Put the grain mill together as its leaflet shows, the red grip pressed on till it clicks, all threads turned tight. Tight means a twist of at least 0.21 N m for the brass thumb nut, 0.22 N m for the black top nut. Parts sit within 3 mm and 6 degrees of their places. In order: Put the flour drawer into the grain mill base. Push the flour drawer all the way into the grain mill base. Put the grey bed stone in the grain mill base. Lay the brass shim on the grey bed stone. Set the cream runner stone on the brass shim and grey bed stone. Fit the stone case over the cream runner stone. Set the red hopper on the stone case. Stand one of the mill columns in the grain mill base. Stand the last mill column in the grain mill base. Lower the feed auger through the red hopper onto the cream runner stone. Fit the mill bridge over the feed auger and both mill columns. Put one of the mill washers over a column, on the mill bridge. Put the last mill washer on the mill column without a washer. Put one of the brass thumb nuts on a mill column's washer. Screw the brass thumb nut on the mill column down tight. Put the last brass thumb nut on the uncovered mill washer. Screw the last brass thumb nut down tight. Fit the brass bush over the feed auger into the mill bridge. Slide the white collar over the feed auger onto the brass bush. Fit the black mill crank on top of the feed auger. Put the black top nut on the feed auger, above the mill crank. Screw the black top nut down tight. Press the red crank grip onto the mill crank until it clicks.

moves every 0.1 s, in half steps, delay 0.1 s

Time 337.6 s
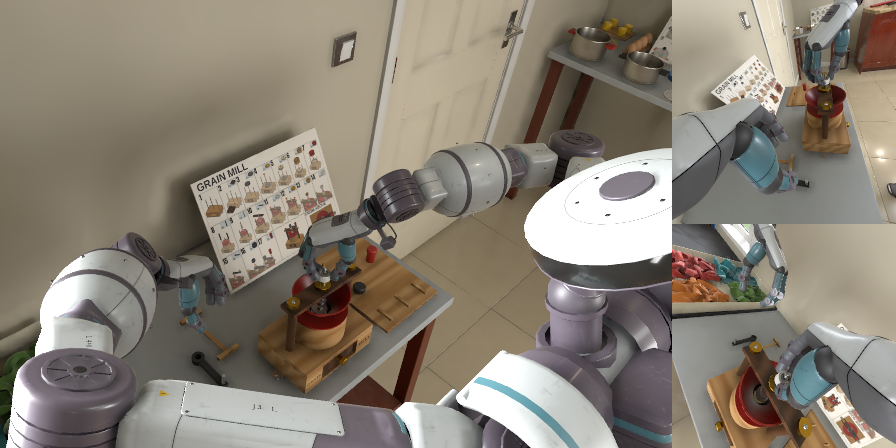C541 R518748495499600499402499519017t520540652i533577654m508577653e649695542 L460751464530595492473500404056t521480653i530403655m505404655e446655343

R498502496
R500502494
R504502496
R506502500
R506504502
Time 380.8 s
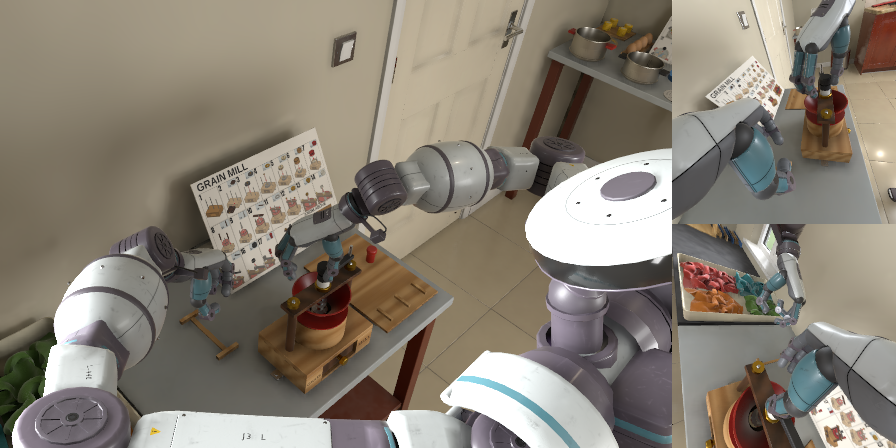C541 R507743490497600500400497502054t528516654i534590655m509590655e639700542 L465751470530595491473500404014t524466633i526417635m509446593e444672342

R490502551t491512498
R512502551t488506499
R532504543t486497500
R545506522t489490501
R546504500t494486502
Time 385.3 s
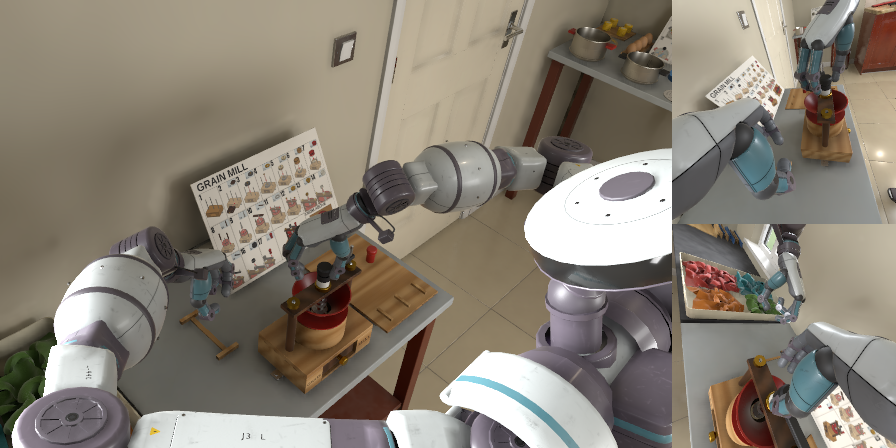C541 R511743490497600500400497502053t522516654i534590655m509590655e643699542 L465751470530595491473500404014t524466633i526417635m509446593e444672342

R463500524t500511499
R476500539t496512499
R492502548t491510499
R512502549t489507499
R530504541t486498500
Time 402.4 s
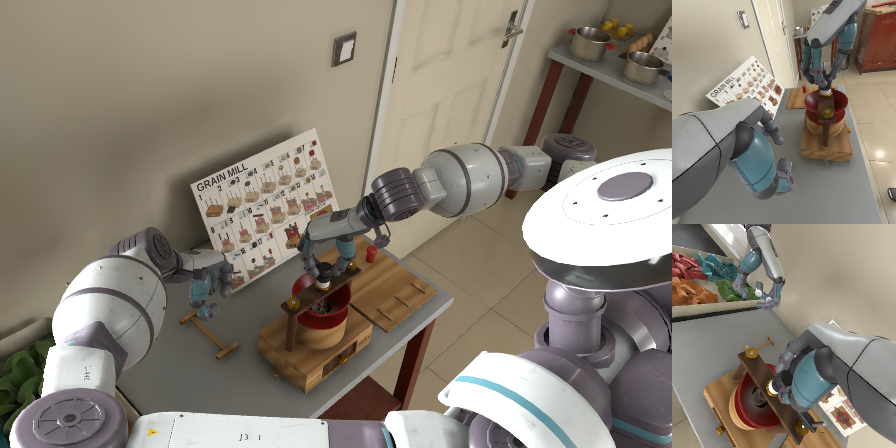C541 R517744494499600500404500526021t514537652i534576654m509581655e645698542 L464751470530595491473500404014t524466633i526417635m509446593e444672342

Rt516537485
hold
Rt515534488i497485495m499480492
Rt507516496i498493498m499491497
Rt499500500i499500500m500499500
Rt500499500i500501500m499500500
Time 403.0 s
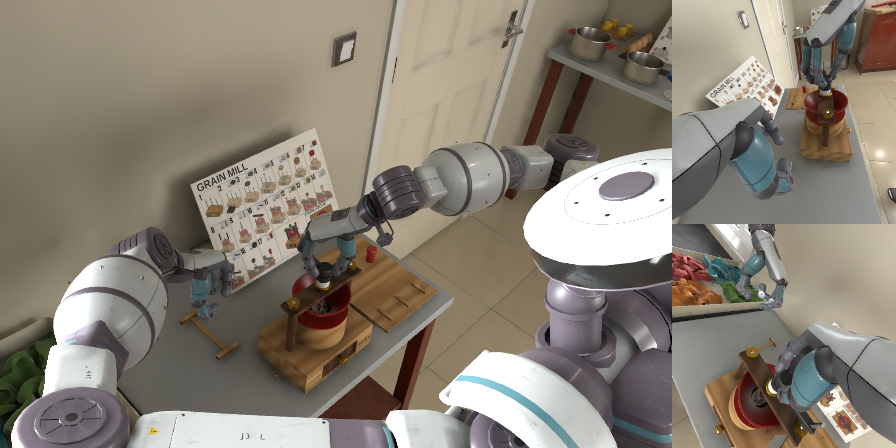C541 R517744494499600499403499525023t514536652i535577654m509582655e646697542 L465751470530595491473500404014t524466633i526417635m509446593e444672342

Rm500500499
Rt501500500m500500499
Rt501499500i500501500m500501500
Rt502494500i499506500m500505500
Rt506490500i499511499m500509499
Rt506492501i499512500m500508500
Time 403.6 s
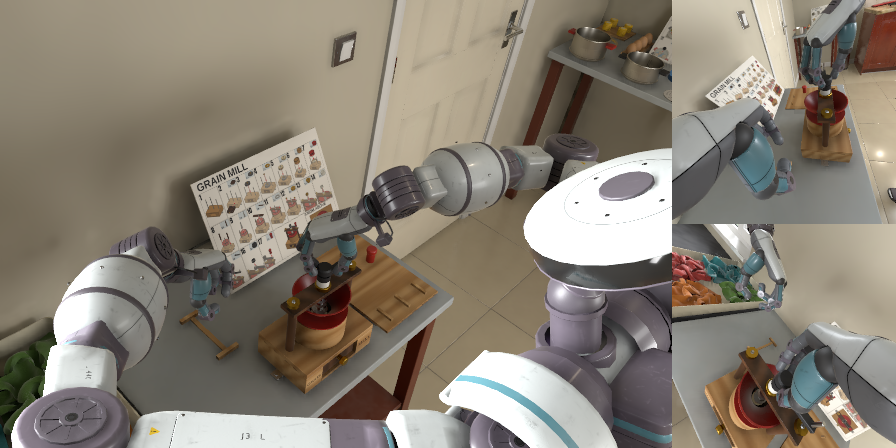C541 R517744494499600499403500526033t515531653i534583654m509586655e646697542 L465751470530595491473500404014t524466633i526417635m509446593e444672342

Rt504497500i500506500m500503500
Rt502500500m500499500
Ri500499500
R502478502
R504450508500502500500
R516440533500510500500
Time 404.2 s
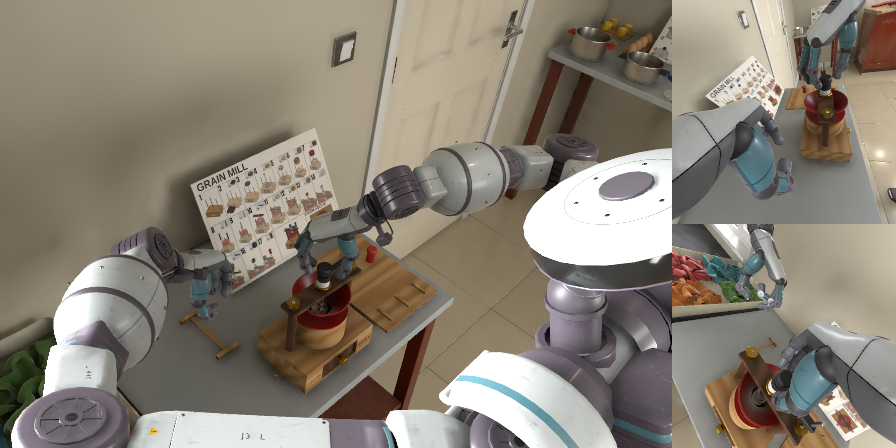C541 R518742494500600499404500526044t521526653i534590654m509591654e646697542 L465751470530595491473500404014t524466633i526417635m509446593e444672342

R531454569500518500500e550466500
R544478592500524500500e570472495
R551496600500524500500e574482488
R549524596500524500500e567498485
R542550588500522500500e557508483
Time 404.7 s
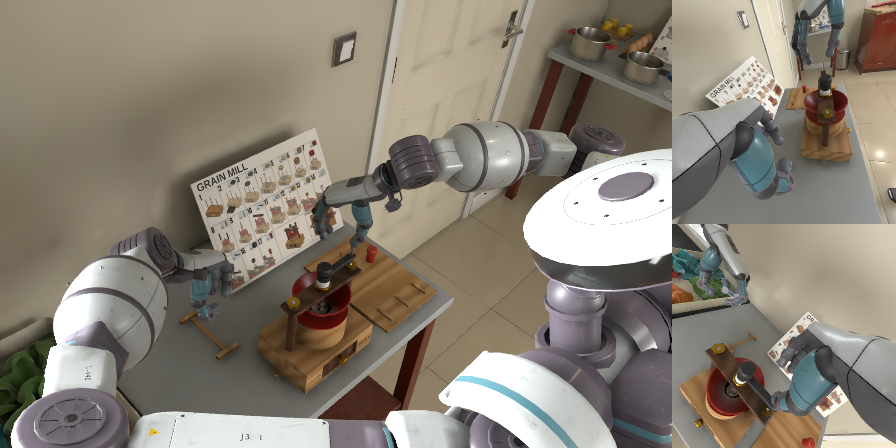C541 R526733512499600499409500541044t521526653i534590654m509591654e659690541 L465751470530595491473500404014t524466633i526417635m509446593e444672342

R538570578502520498500e549514486
R538574576502520498500
R538576574502520500500
R538576576502520500500
R538576576502520500500
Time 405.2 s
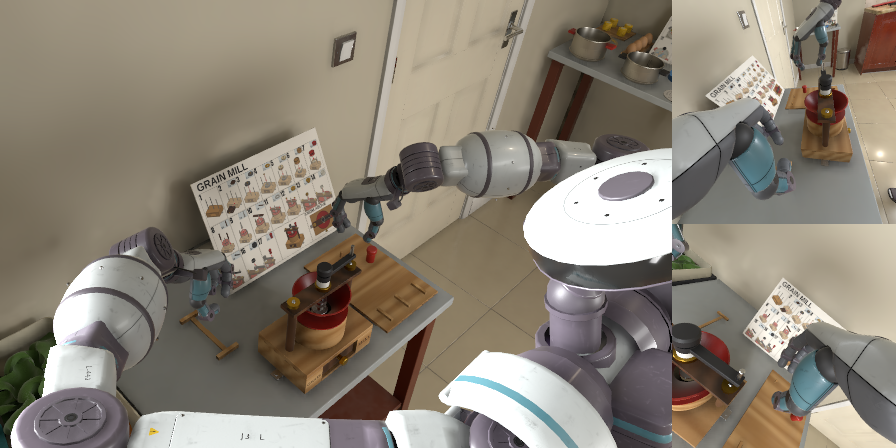C541 R536750533500600499418500558044t521526653i534590654m509591654e672693537 L465751470530595491473500404014t524466633i526417635m509446593e444672342

R538576574500518500500
R538576574500518500500e522508491
R538576574502520500500
R536576574502520500500
R538576574502520500500
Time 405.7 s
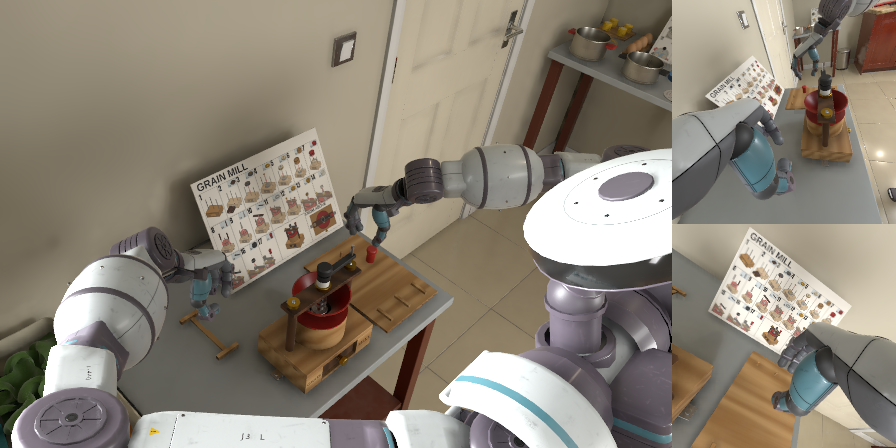C541 R545770554500600499430501571044t521526653i534590654m509591654e679697535 L465751470530595491473500404014t524466633i526417635m509446593e444672342

R535576570502518500500
R531576563502516500500
R522562543502512500500
R511542521
R502520506e494502500
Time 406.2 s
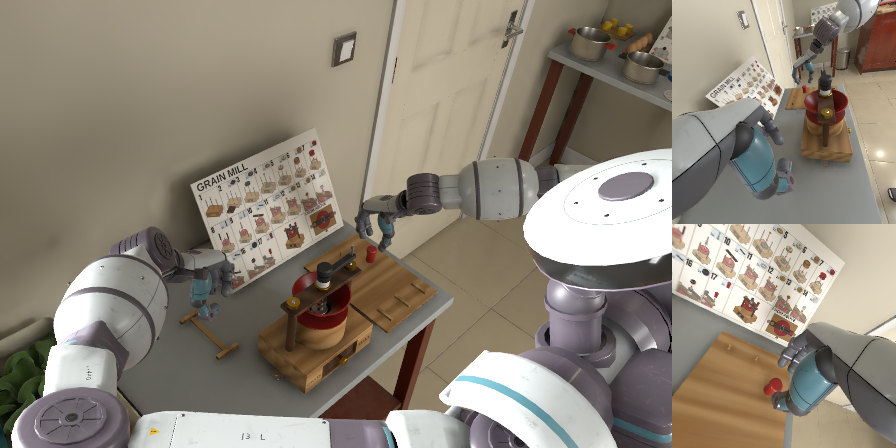C541 R553789571501600499441501581044t521526653i534590654m509591654e679702533 L465751470530595491473500404014t524466633i526417635m509446593e444672342

R500508500
hold
hold
R498514500
R496526500500498502500
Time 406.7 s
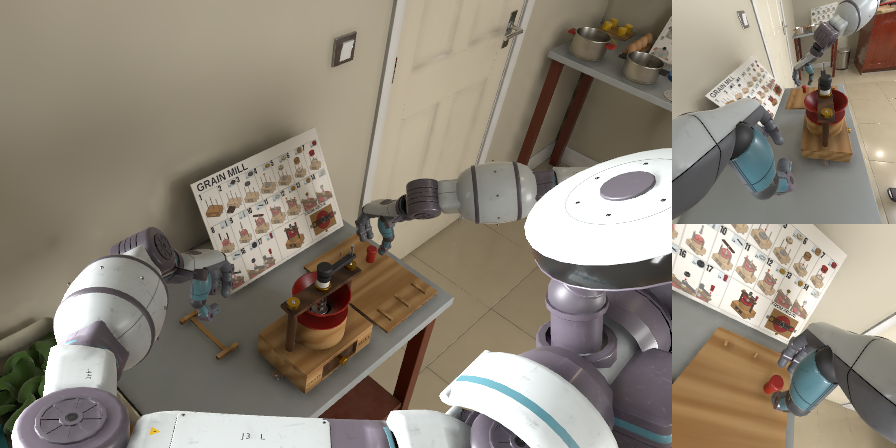C541 R553792571500600500442500581044t521526653i534590654m509591654e679703533 L465751470530595491473500404014t524466633i526417635m509446593e444672342

R496530498
R498522500
R500514500
hold
hold
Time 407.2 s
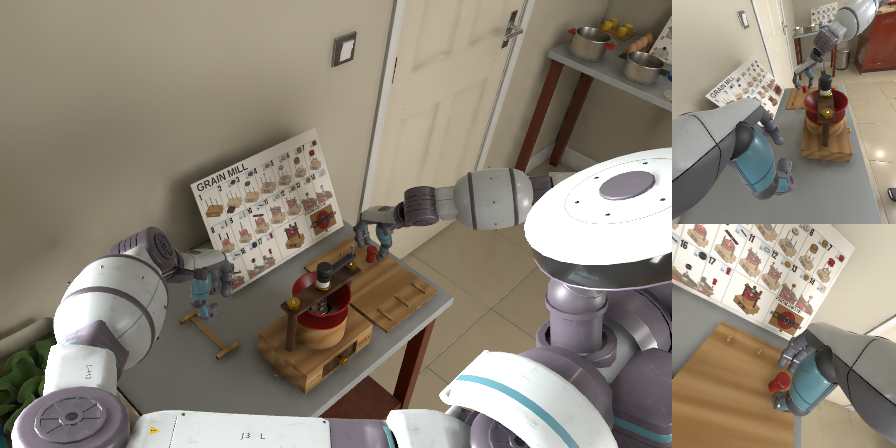C541 R553798571500600500441500581044t521526653i534590654m509591654e677705533 L465751470530595491473500404014t524466633i526417635m509446593e444672342

R500498500
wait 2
Rt501502500i500498500m500497500
Rt501506500i500494500m500493500
Rt500509500i500491500m500491500
Rt500510500i500490500m500490500
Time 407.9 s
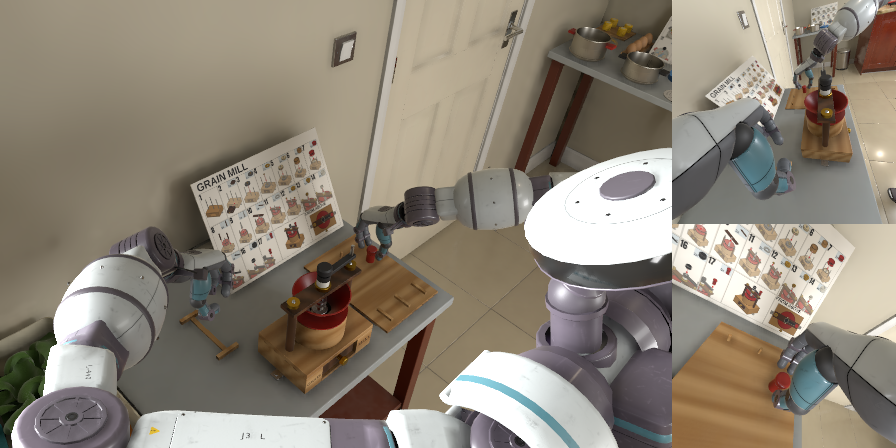C541 R553798571500600500441500581036t521529653i534586654m509586654e678705533 L465751470530595491473500404014t524466633i526417635m509446593e444672342

Rt500509500i500494500m500495500
Rt500502500i500496500m500495500
Rt501503499i499498499m500497499
Rt502518494i498491497m499490496
Rt504533488i497485495m499485493
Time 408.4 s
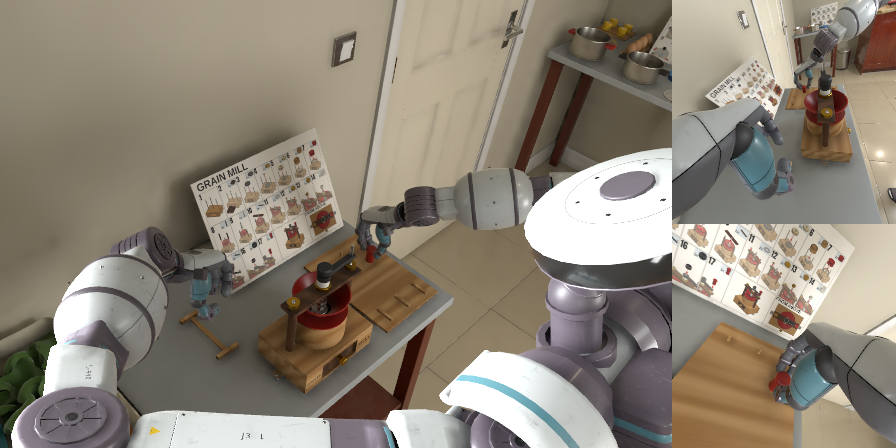C541 R553798571500600500441500581022t522536653i534578654m509578654e678705533 L465751470530595491473500404014t524466633i526417635m509446593e444672342

Rt504536485i498482494m499483492
Rt504536485i498481493m499482492
Ri497480493
R500494500t503535486
R500480498t503534486
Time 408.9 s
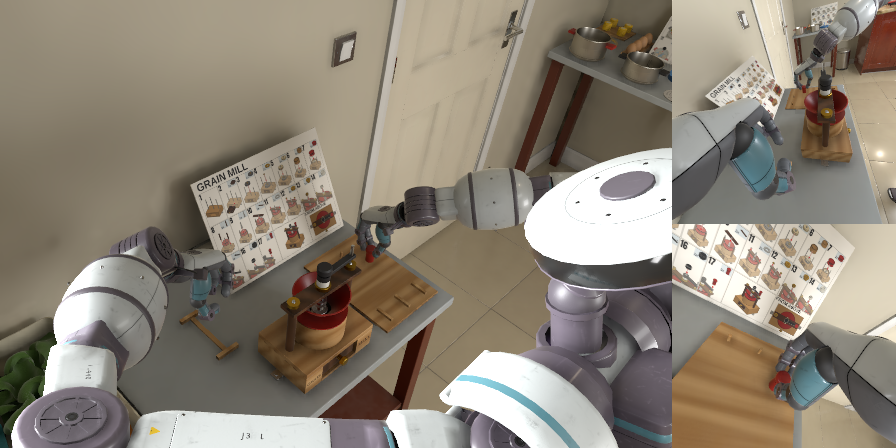C541 R553798571500600500441500581017t522539652i534578654m508576654e678705533 L465751470530595491473500404014t524466633i526417635m509446593e444672342

R498462492500498500500t503533487i497482494
R495446484500494500500t503531488i497483494m500484493
R488432469498488498500t502530489i497484495m500485494
R480424451498484498500t502528490i497485495m500486494e508466506
R475418437500480500500t502527490
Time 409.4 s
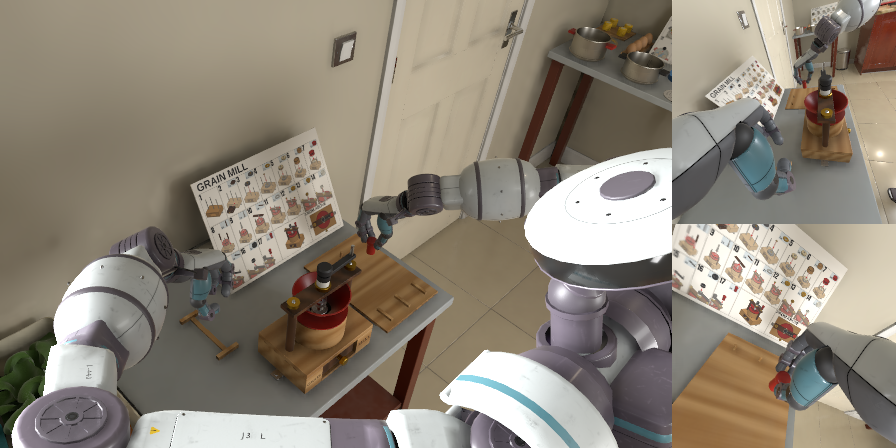C541 R551785566500600500436500577018t522539652i534577654m509576654e680702533 L465751470530595491473500404014t524466633i526417635m509446593e444672342

R473416431500476500500t502525491i498486495m500487494
R473414429498476500500t501524492m499488495
R472412427498476500500i498487496
R473414429498476500500
R471412429498476500500
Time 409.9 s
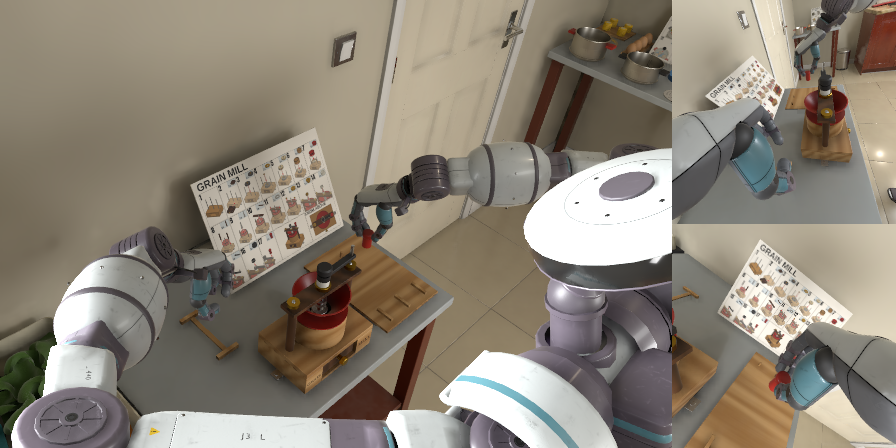C541 R545762548500600500422499562018t521538652i534577654m508576654e681695534 L465751470530595491473500404014t524466633i526417635m509446593e444672342

R473412429498476498500e484474511
R473412429498474500500
R471412429498474500500
R470412427498476500500
R471416429500476500500
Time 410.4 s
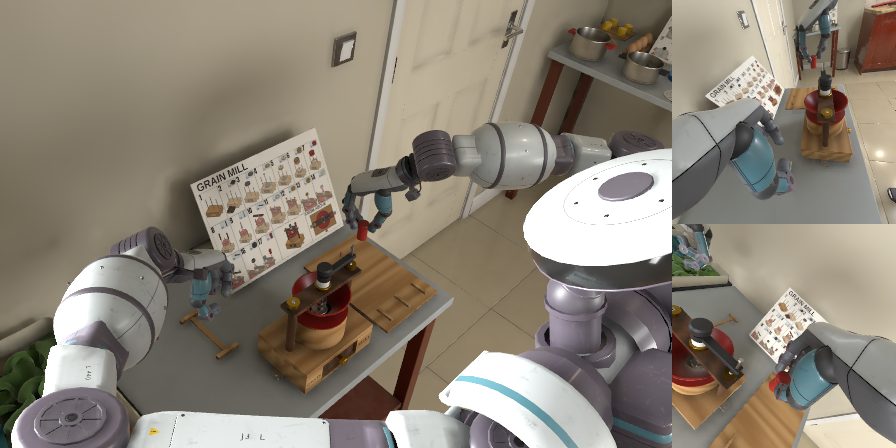C541 R538739529500600500410500543018t521538652i534577654m508576654e678689536 L465751470530595491473500404014t524466633i526417635m509446593e444672342

R473426431498478500500
R475452439498480498500e465484514
R480486449498482500500
R486512463498486500500
R493520482
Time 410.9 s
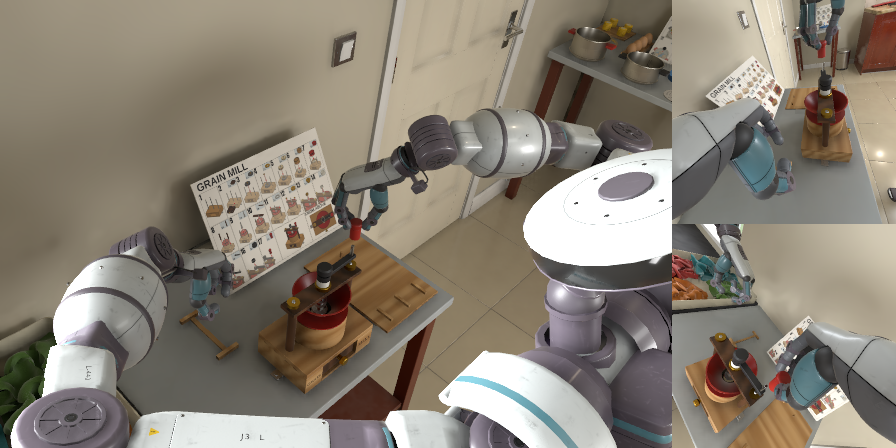C541 R532727513500600500403500526018t521538652i534577654m508576654e669686539 L465751470530595491473500404014t524466633i526417635m509446593e444672342

R498514494
hold
hold
hold
R500502500500500502500
R504506500498500504500
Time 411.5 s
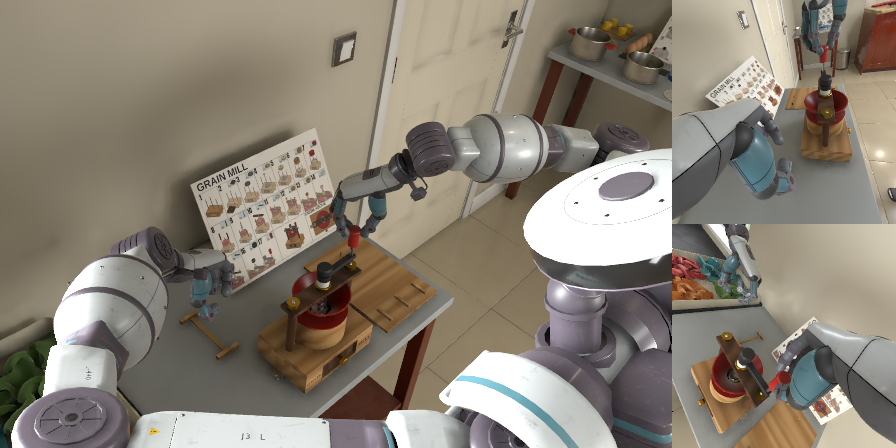C541 R532730512500600499403500524018t521538652i534577654m508576654e668687540 L465751470530595491473500404014t524466633i526417635m509446593e444672342

R506508500496500504500
R504508500498500504500
R502508500
R500508500
R498508500
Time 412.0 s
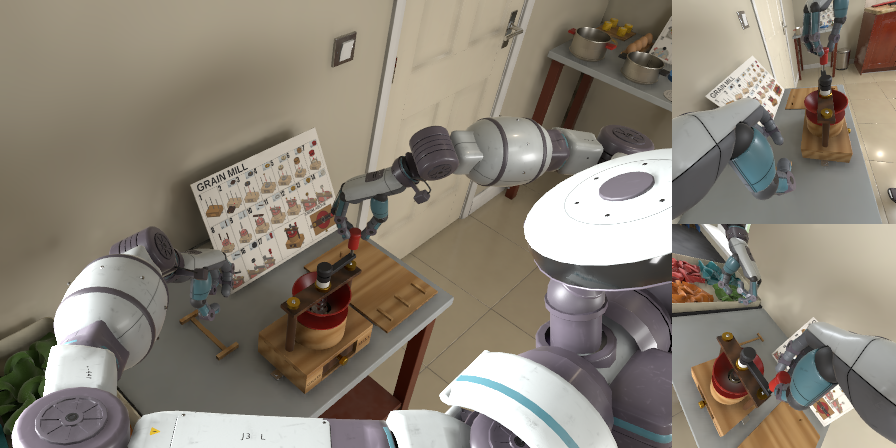C541 R533732512497600498403497524018t521538652i534577654m508576654e671688539 L465751470530595491473500404014t524466633i526417635m509446593e444672342

R500508500
R500510500
R500510500
R500512500
R500510500
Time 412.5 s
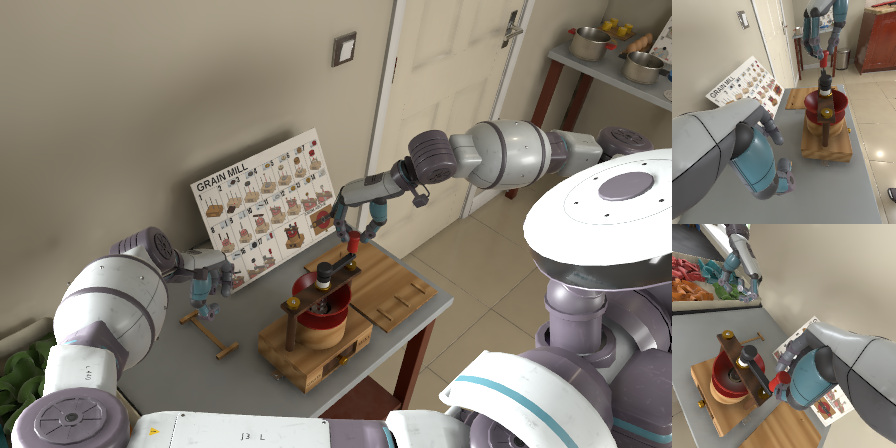C541 R532734512497600498403497524018t521538652i534577654m508576654e671689539 L465751470530595491473500404014t524466633i526417635m509446593e444672342

R500510500
R500510500i497487496m500488495
R500510500
R500510500
R500510500
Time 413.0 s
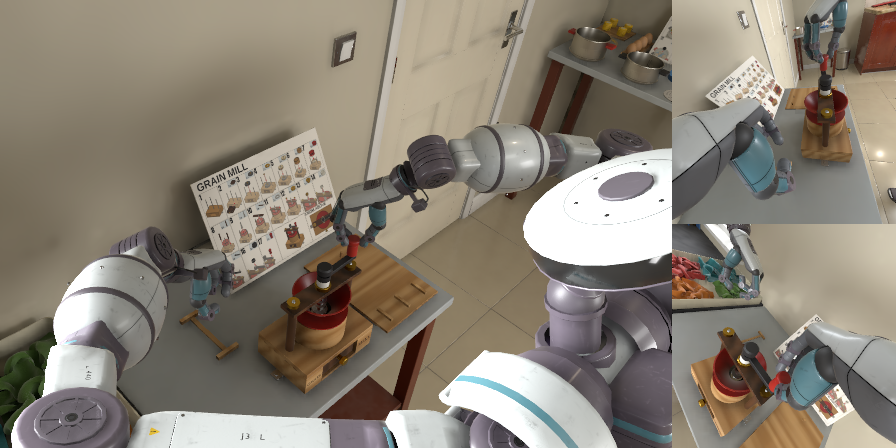C541 R533737512497600498403497524018t521538652i534577654m508576654e671690538 L465751470530595491473500404014t524466633i526417635m509446593e444672342

R500510500
R500500500
R500498500
hold
hold
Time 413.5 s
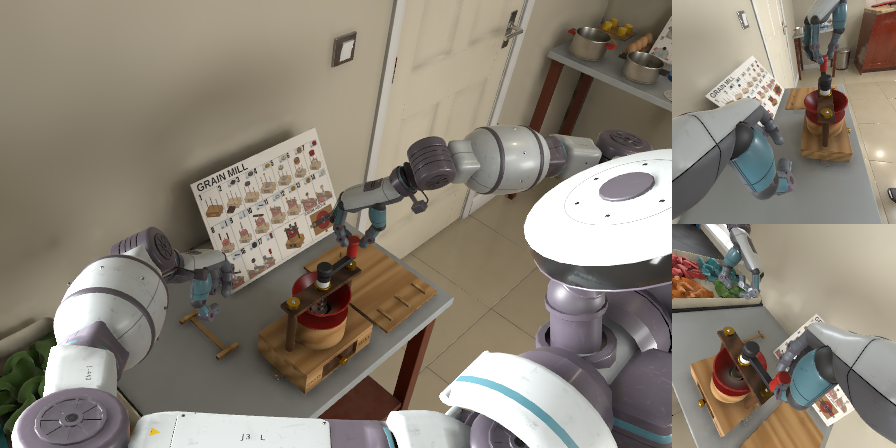C541 R533737512497600498403497524018t521538652i534577654m508576654e671690538 L465751470530595491473500404014t524466633i526417635m509446593e444672342

hold
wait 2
R498502502
hold
R498504500
R498504496
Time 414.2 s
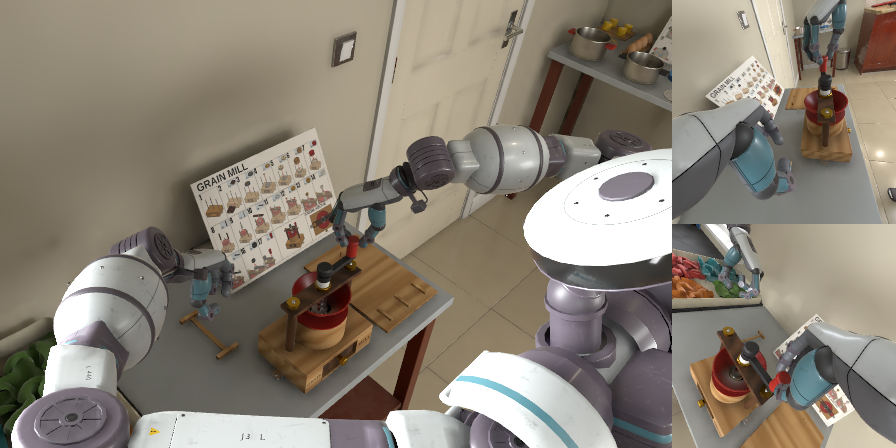C541 R532737512497600498403497524018t521538652i534577654m508576654e671690538 L465751470530595491473500404014t524466633i526417635m509446593e444672342

R500502494
R504504494
R504504498
R504502500
R504502504
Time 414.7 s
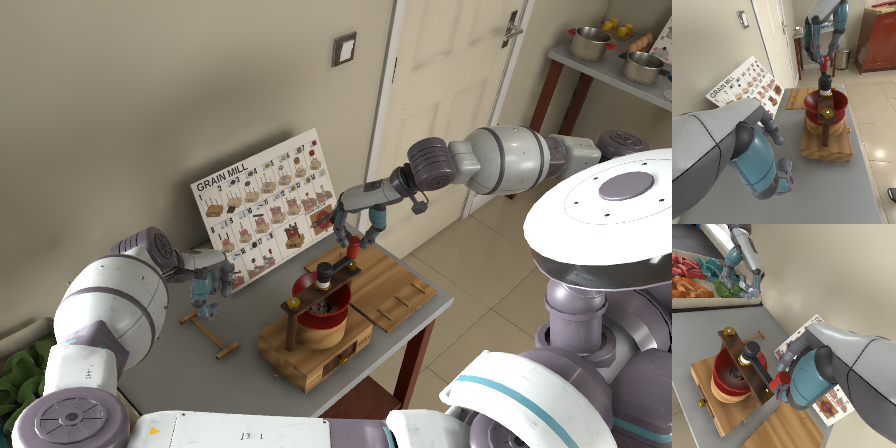C541 R533737511497600498403497524018t520538652i533577654m508576654e671690538 L465751470530595491473500404014t524466633i526417635m509446593e444672342

R500502506
R496504504
R496504502
R498502500
R500502498
